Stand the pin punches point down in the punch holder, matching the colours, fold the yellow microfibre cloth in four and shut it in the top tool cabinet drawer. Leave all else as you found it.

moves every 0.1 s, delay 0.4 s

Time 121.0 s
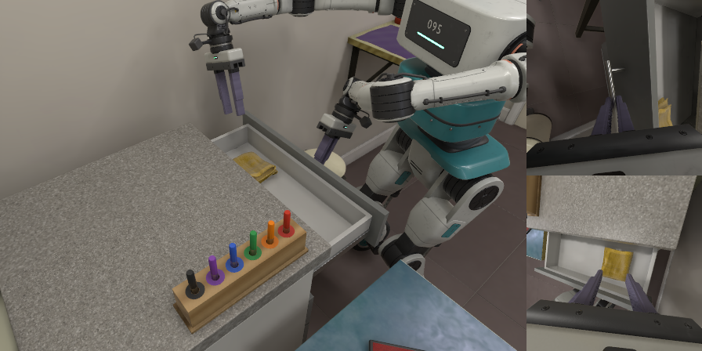C542 R482646483516592465439537570055e531588551 L542689470460585467433448446012e571599424

L466500476
L461500472
L460500472
L460501472
L460501472
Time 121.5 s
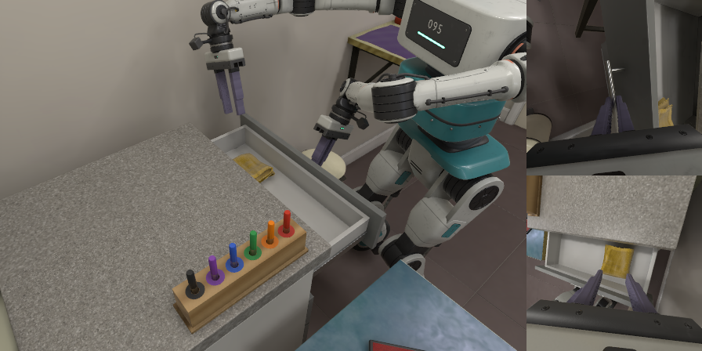C542 R482646483516592465439537570055e531588551 L539689467460586468433449446012e571598421

L461501472
L461501472
L461501472
L462501473
L468501477
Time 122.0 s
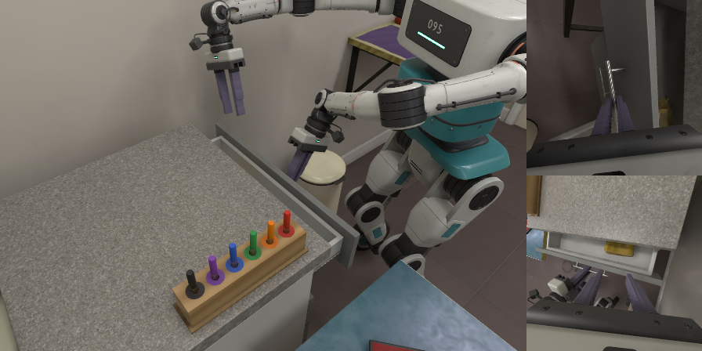C542 R482646483516592465439537570055e531588551 L517689449461586468433449446012e572596411

L474501482
L481501488
L486501492
L493501497
L497501500500500500512
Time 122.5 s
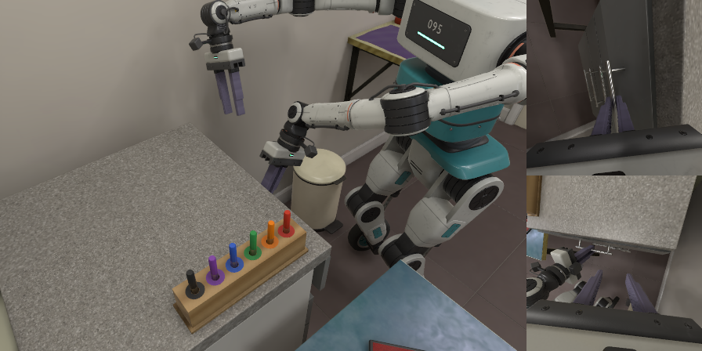C542 R482646483516592465439537570055e531588551 L499689435461586468433449446012e572597409

L496501500
hold
hold
hold
L500502500
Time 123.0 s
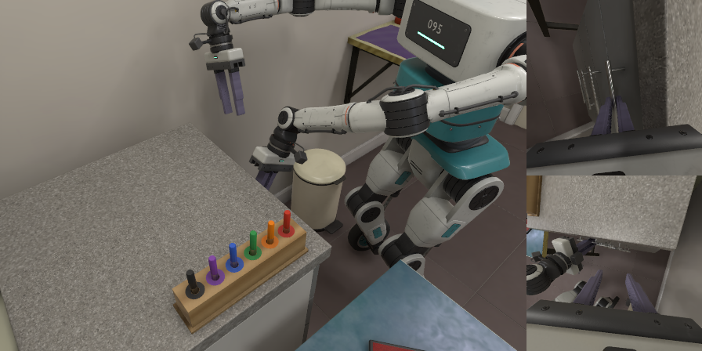C542 R482646483516592465439537570055e531588551 L495689431460586467433449446012e572598410

hold
hold
hold
L502497501
L504492503500500500540
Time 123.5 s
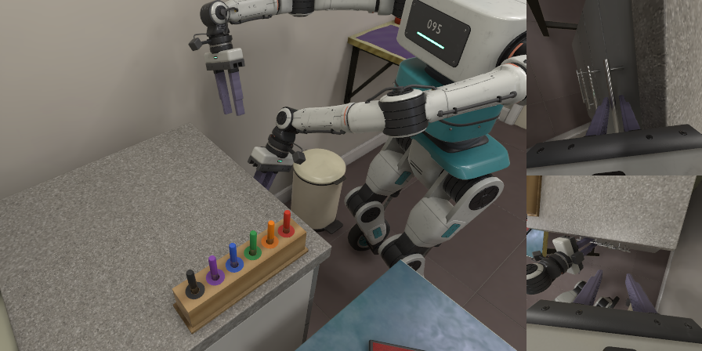C542 R482646483516592465439537570055e531588551 L494690431460586468433449446024e572598410

L507485506500500500540
L511480509500499500540
L516476513500499500540
L521474516500500500536
L522473517
L521475516
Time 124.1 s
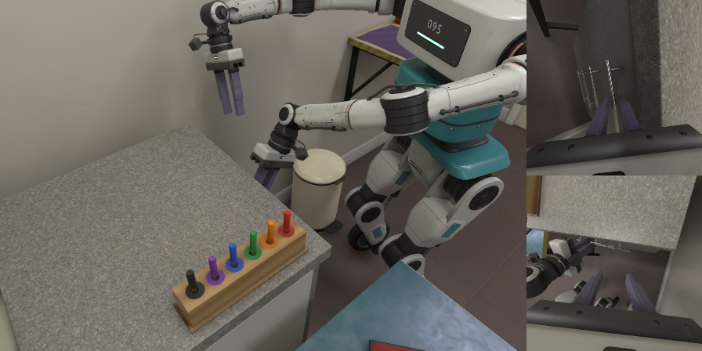C542 R482646483516592465439537570055e531588551 L496685433460586468433448446024e572594408

L516481512
L510488508
L505495504
hold
hold
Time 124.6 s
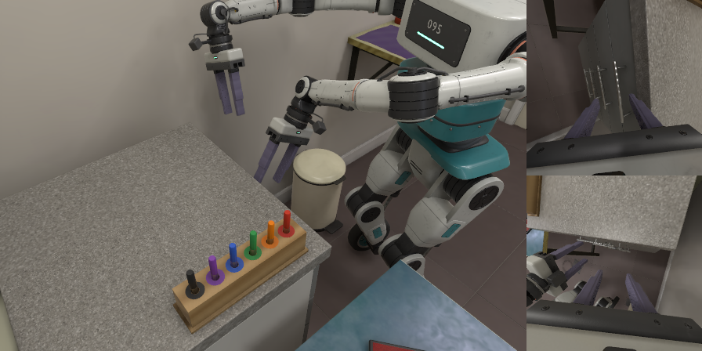C542 R482646483516592465439538570055e531588551 L507671442459586468434448446069e572584405

hold
hold
hold
hold
hold
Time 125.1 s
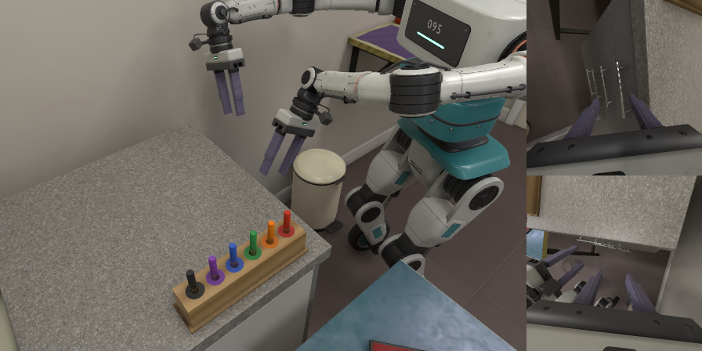C542 R482646483516592465439537570055e531588551 L509669443460586468434448446069e572584405

hold
hold
hold
hold
hold
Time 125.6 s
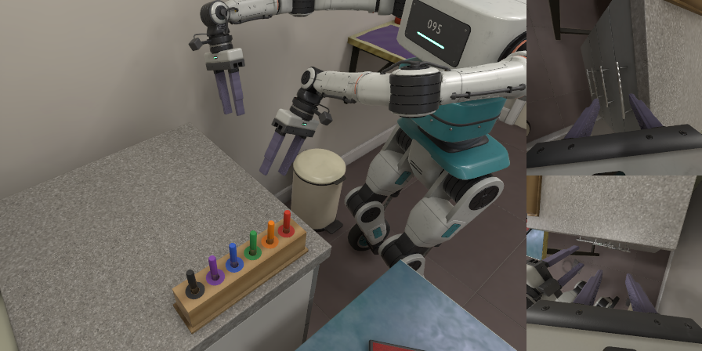C542 R482646483516592465439537570055e531588551 L509669444460586468434448446069e572584405

done
